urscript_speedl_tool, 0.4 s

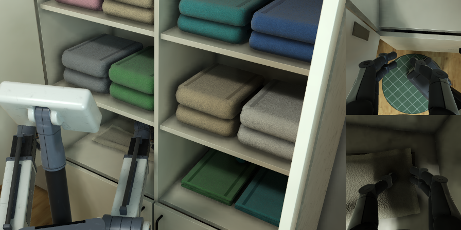R 8 1142 1622, 42 80 44, 85 -17 -51, 27, tips 0 -22 145, 12 21 147, -12 22 147. L -467 1079 1490, 20 93 31, 84 0 -54, 26, tips 0 22 145, 12 -21 147, -12 -21 147. Camera 2026, 1 51 86, 100 -2 0

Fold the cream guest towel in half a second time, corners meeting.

speedl(in_tool([0.001, -0.014, -0.002, -0.12, 0.00, -0.09]), a=5) # right
rq_move(254) # right
set_thumb([0.000, 0.036, -0.011]) # right
set_index([0.000, -0.029, -0.008]) # right
set_middle([0.000, -0.029, -0.009]) # right
speedl(in_tool([-0.001, 0.000, 0.000, 0.00, 0.00, 0.00]), a=5) # left
rq_move(202) # left
set_thumb([0.000, 0.000, 0.000]) # left
set_index([0.000, 0.000, 0.000]) # left
set_middle([0.000, 0.000, 0.000]) # left
